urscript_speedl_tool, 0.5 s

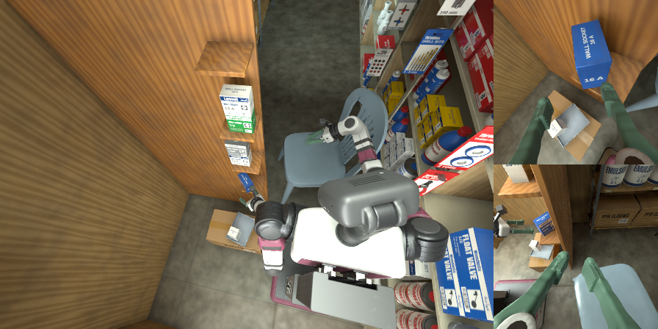R 203 947 617, -74 66 15, 39 23 89, 22. L -119 1173 423, -41 69 60, 82 -1 57, 74. Camera 1888, -10 88 46, 99 11 0

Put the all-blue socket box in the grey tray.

speedl(in_tool([0.000, 0.000, 0.000, 0.00, 0.00, 0.00]), a=5) # right
rq_move(198) # right
speedl(in_tool([-0.003, 0.061, 0.016, -0.08, -0.08, 0.10]), a=5) # left
rq_move(65) # left
